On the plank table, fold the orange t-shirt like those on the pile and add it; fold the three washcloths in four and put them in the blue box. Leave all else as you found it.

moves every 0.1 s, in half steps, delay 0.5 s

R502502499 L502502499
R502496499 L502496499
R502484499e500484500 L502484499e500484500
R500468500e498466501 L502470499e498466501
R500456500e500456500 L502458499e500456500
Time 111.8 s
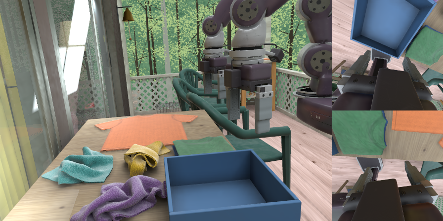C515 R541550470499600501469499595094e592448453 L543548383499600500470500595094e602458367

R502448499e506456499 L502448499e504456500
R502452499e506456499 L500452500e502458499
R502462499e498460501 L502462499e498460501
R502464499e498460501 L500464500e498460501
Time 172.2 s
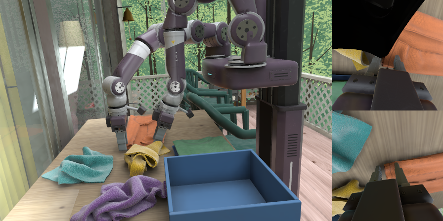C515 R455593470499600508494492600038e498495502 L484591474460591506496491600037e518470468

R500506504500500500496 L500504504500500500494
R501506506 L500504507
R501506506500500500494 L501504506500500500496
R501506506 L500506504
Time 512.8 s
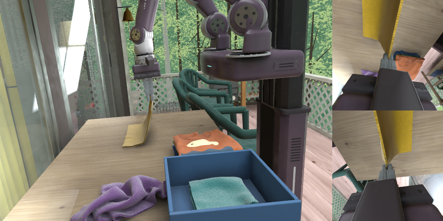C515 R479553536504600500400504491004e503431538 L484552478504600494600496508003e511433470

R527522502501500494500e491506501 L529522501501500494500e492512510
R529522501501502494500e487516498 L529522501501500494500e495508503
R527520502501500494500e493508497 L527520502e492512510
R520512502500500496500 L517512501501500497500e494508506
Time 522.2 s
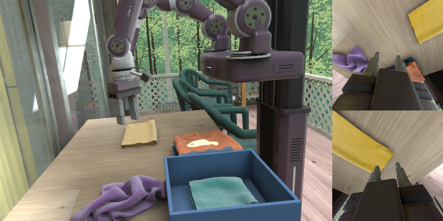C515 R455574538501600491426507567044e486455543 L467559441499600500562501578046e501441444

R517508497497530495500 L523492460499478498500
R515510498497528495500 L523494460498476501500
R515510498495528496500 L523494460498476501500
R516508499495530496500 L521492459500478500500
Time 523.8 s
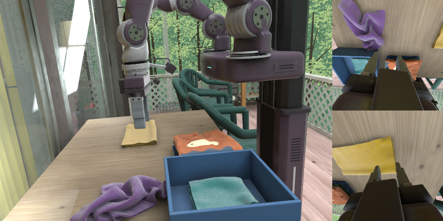C515 R466580536502598481492519598044e486457546 L482553412500600500509500600052e512435425

R501518502
R502516499
R502516499
R500516500
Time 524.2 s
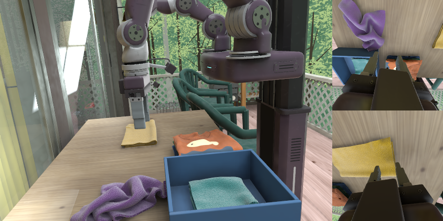C515 R466584536502598481491519598044e485461546 L482553411500600500510500600052e512435425

R501514502
R503510501
hold
hold
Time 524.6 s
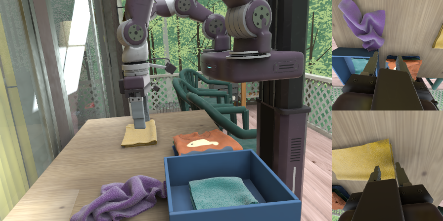C515 R465589536502598481491519598044e484465547 L482553411500600500510500600052e512435425

hold
hold
hold
R499500503
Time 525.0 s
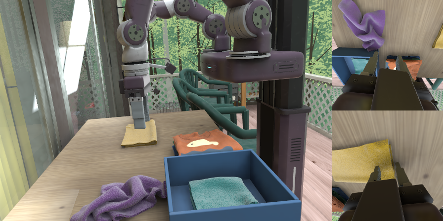C515 R466592536502598481491519598044e483468547 L482553411500600500510500600052e512435425

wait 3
R502502499
R502504499
hold
R501506502
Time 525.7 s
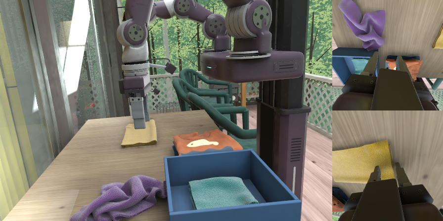C515 R465592536502598481491519598044e483468547 L482553411500600500510500600052e512435425

R501506502
R503506501
hold
R502504499
R502506499500500500494
R501506497
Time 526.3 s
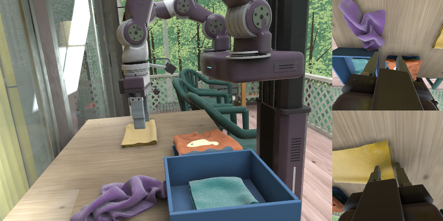C515 R465592536502598481491519598044e483469547 L482553411500600500510500600052e512435425

R502504496500500500493
R501506494
R501504494500500500495
R502504492
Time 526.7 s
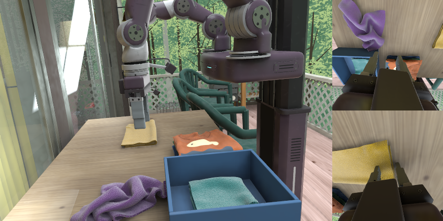C515 R465593536502598481491519598044e483469547 L482553411500600500510500600052e512435425

R501504494498500501494
R501504494
R501502494500500500495
R501504494
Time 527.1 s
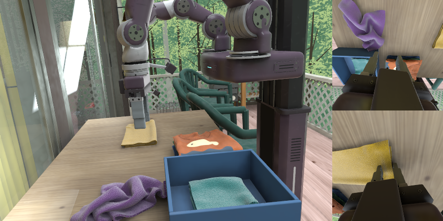C515 R465594536502598481492519598031e483470546 L482553412500600500510500600052e512435425

R501506494500500500494
R501504494
R502504496500500500495
R502506496
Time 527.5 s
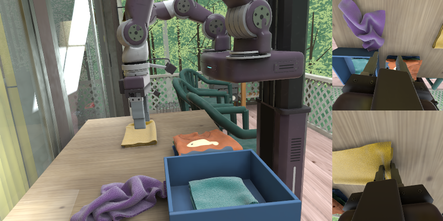C515 R465594535501598480492520598020e483470546 L482553411500600500510500600052e512435425

R503506493500500500495
R503504493500500500495
hold
hold
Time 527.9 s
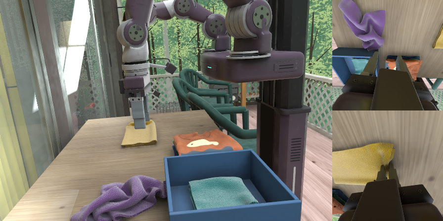C515 R465594533502598480492520598012e483470545 L482553411500600500510500600052e512435425

R502506499
hold
R502504499
hold
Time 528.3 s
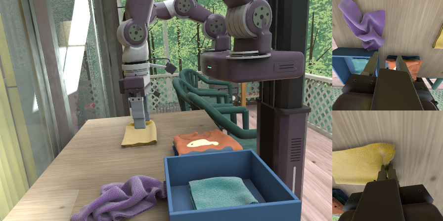C515 R466594532502598480492520598009e483470544 L482553412500600500510500600052e512435425

hold
R502494499
R502488499
R502484499
R504482500503498501500
R503480498
R502476496500500500500
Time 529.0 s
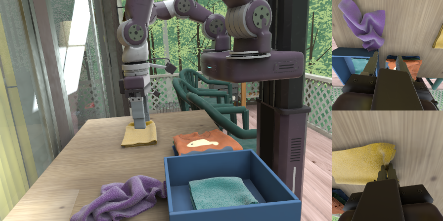C515 R466593532502598480492520598009e483470544 L482553411500600500510500600052e512435425

R502474496
R502474496
R502476496
R504476495
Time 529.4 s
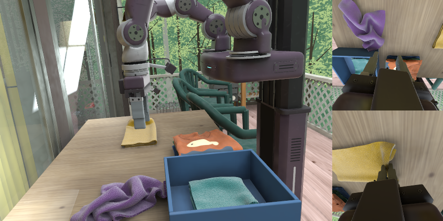C515 R466590532501598481491519598008e484467543 L482553411500600500510500600052e512435425

R504476491502500499500
R504478488503500498500
R503480486504500495500
R502480485
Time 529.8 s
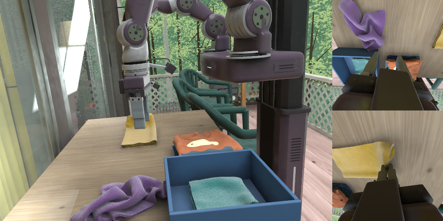C515 R466584531501598481491519598008e485461542 L482553411500600500510500600052e512435425

R503480486503498498500
R504480488503498498500
R502488492503500498500
hold
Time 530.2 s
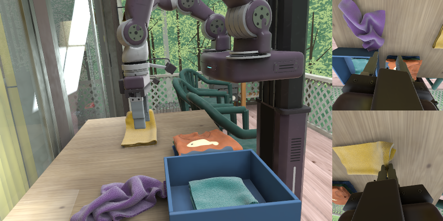C515 R466578529502598483492518598008e487456540 L482553411500600500510500600052e512435425

hold
hold
R504492491503500501500
R505484481507500500500
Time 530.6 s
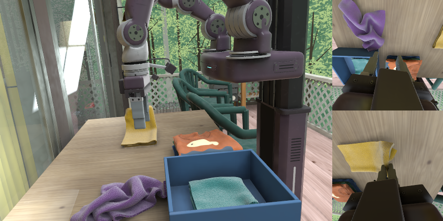C515 R466574526504599485491515598008e488452537 L482553411500600500510500600052e512435425

R504480476509500499500
R504480476508500498500
R505482478508500498500
R502482477511500498500
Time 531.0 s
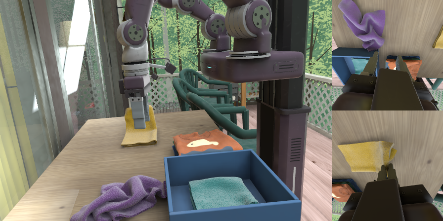C515 R466573525505599486492515599008e488451536 L482553412500600500510500600052e512435425

R504486472512500500500
R504492469512498500500
R504494469512498500500
R503494467513500499500
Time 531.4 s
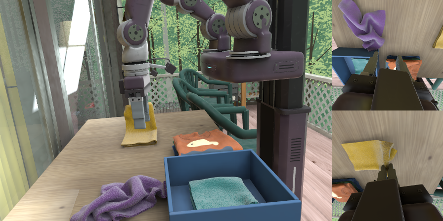C515 R467569520505599491492509599008e490448531 L482553411500600500510500600052e512435425

R503496467513500499500
R504498469512500500500
R504502469510500501500
R505506471513500502500
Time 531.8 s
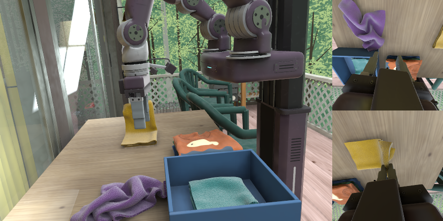C515 R467566514506600500491501600008e493446524 L482553411500600500510500600052e512435425

R504510472513498502500
R503510470513498502500
R504510472513500502500
R504510472511500503500
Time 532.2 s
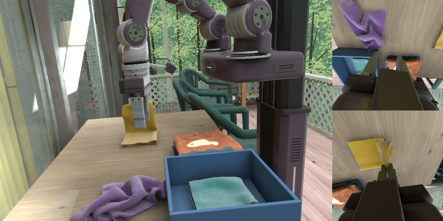C515 R468565506506599509492491599008e495447516 L482553411500600500510500600052e512435425

R504514476508500502500
R504516479508498502500
R505518481509498504500
R503518482509500504500
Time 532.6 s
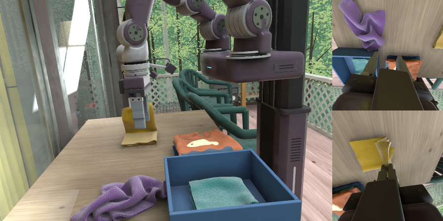C515 R468567500505598519491482598008e496450508 L482553411500600500510500600052e512435425

R502518480508500502500
R503518482508500502500
R504518483508498505500
R502518485507498507500
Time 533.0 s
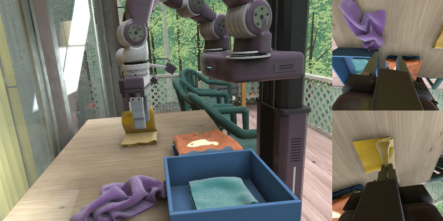C515 R469570494504596526491475596008e497455502 L482553411500600500510500600052e512435425

R503520486507498507500
R503520486507500507500
R502522485507500507500
R501522486507498507500
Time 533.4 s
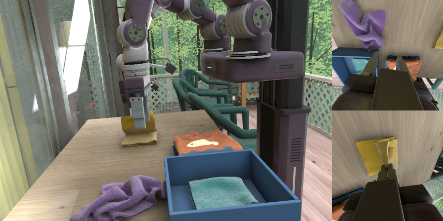C515 R469573490502595532491468594008e498461496 L482553411500600500510500600052e512435425

R502522487507498507500
R503524489508498509500
R504526488510498508500
R503526489509498506500
